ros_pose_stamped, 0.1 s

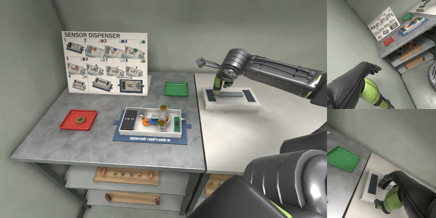R 387 -551 909, 1 1 -100, 60 -80 0, 34, tips 15 22 124, 24 71 126, 6 72 125, -10 41 66, -21 40 59. L 266 414 1076, 0 0 -100, -85 53 0, 96, tips 15 12 123, 21 -106 124, 4 -106 125, -13 -107 122, -28 -104 102. Base. Head -36 45. Camera 85 -48 1345, 57 -41 -71, -59 -81 0
right_pose: {position: {x: 0.3869, y: -0.5510, z: 0.9091}, orientation: {x: -0.949, y: -0.315, z: -0.005, w: 0.002}}
right_gripper: {position: 0.0342}
right_thumb: {thumb_x: 0.0151, thumb_y: 0.0221, thumb_z: 0.1244}
right_index: {index_x: 0.0235, index_y: 0.0710, index_z: 0.1257}
right_middle: {middle_x: 0.0065, middle_y: 0.0716, middle_z: 0.1249}
right_ring: {ring_x: -0.0100, ring_y: 0.0406, ring_z: 0.0658}
right_little: {little_x: -0.0212, little_y: 0.0395, little_z: 0.0591}
left_pose: {position: {x: 0.2664, y: 0.4136, z: 1.0756}, orientation: {x: 0.487, y: -0.874, z: 0.000, w: 0.000}}
left_gripper: {position: 0.0960}
left_thumb: {thumb_x: 0.0150, thumb_y: 0.0120, thumb_z: 0.1231}
left_index: {index_x: 0.0211, index_y: -0.1057, index_z: 0.1242}
left_middle: {middle_x: 0.0040, middle_y: -0.1062, middle_z: 0.1253}
left_ring: {ring_x: -0.0125, ring_y: -0.1069, ring_z: 0.1215}
left_little: {little_x: -0.0281, little_y: -0.1044, little_z: 0.1022}
base: {forward: 0.0000, left: 0.0000, turn_left: 0.000}
head: {pan: -0.628, tilt: 0.788}

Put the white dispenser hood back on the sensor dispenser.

right_pose: {position: {x: 0.3821, y: -0.6048, z: 0.9099}, orientation: {x: -0.925, y: -0.380, z: -0.009, w: -0.002}}
right_gripper: {position: 0.0343}
right_thumb: {thumb_x: 0.0149, thumb_y: 0.0222, thumb_z: 0.1243}
right_index: {index_x: 0.0235, index_y: 0.0712, index_z: 0.1258}
right_middle: {middle_x: 0.0065, middle_y: 0.0713, middle_z: 0.1252}
right_ring: {ring_x: -0.0100, ring_y: 0.0406, ring_z: 0.0659}
right_little: {little_x: -0.0209, little_y: 0.0396, little_z: 0.0591}
left_pose: {position: {x: 0.2668, y: 0.4137, z: 1.0755}, orientation: {x: 0.487, y: -0.874, z: 0.000, w: 0.001}}
base: {forward: 0.0000, left: -0.0001, turn_left: 0.000}
head: {pan: -0.625, tilt: 0.788}
